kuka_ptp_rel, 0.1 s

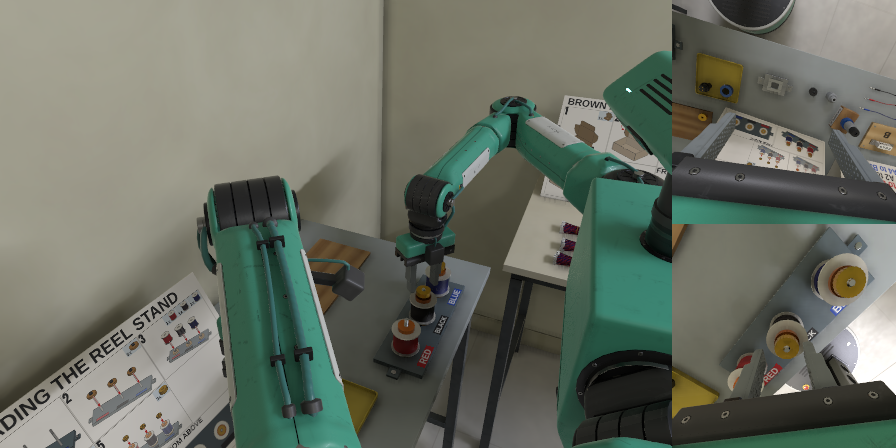R joints 90 58 -94 134 -93 87 121, 407 -224 917, 0 0 -100, -70 -71 0, 44. L joints 137 57 -111 114 121 -98 55, 464 285 1168, 0 0 -100, 0 100 0, 110. Torso joints 587. Base. Camera 228 643 1644, 33 -77 -55, -93 -37 -3

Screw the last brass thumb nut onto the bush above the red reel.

R: PTP_REL {A1 0.04, A2 -2.16, A3 0.60, A4 -1.95, A5 0.52, A6 0.46, A7 -12.17}
L: PTP_REL {A1 -0.08, A2 0.04, A3 -0.05, A4 0.12, A5 -0.10, A6 0.13, A7 0.04}
SET_torso({t1 1.3})
